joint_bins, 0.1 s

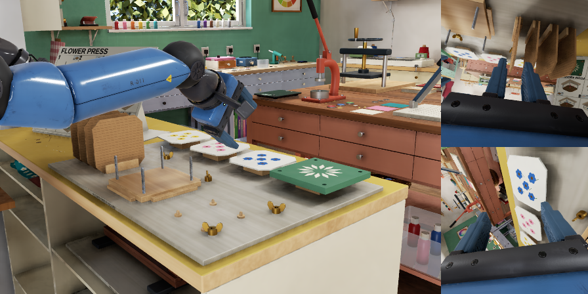R joints -9 8 88 12 -43 -96, 657 -94 980, 77 26 -58, -59 -4 -81, 80. L joints -23 -27 131 -18 -63 26, 410 142 1004, 71 0 -71, 0 100 0, 26. Torso joints 799. Base. Camera 78 -758 1163, 60 76 -25, 78 -63 -2

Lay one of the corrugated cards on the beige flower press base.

128 128 128 128 128 128 217 128 128 128 128 128 128 71 121 128 128 128
